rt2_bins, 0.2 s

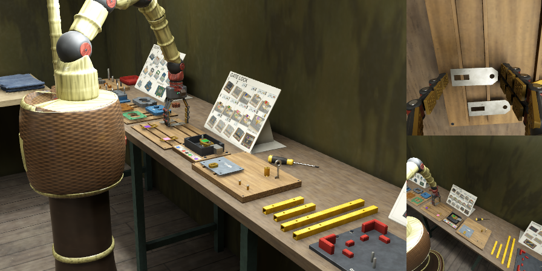R 507 406 22, 0 0 -100, -97 -22 0, 90. Base. Camera -19 -1983 801, 25 91 -33, 96 -27 -1

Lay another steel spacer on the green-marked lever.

0 128 128 128 128 128 128 125 128 128 128
